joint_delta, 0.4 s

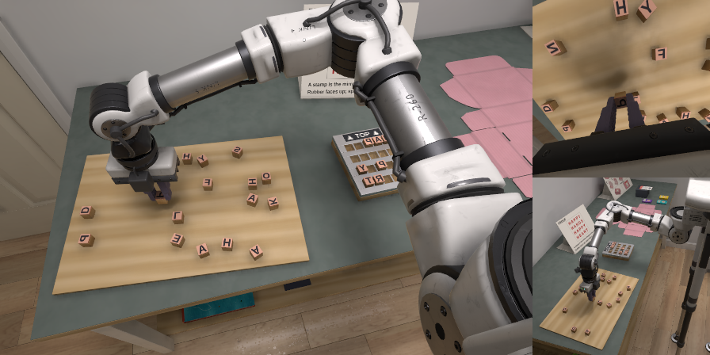R joints 7 100 -101 102 -82 77 104, 612 343 78, 0 0 -100, -18 -98 0, 19. Torso joints 661. Base. Camera 244 208 612, 55 -13 -83, -24 -97 0

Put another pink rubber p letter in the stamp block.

R674514515618490495227481
